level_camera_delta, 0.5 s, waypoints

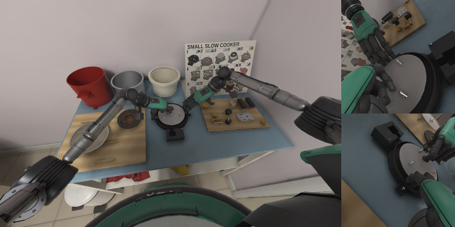R 167 489 417, 6 100 6, -95 8 -30, 96, tips 15 -36 106, 21 130 107, 4 130 108, -13 131 105, -31 125 84. L -37 486 366, 11 99 7, -94 13 -31, 26, tips 18 -18 106, 16 -75 107, 6 -44 74, -10 -40 66, -21 -39 59. Base. Head -9 48. Camera 512, 1 79 62, 100 -1 0

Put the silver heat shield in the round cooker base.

R505496502500499501500t500500500i500500500m499517488r500500500l501499501 L495493497500500499495t499496497i500500500m500500500r500500500l500500500 B500500500
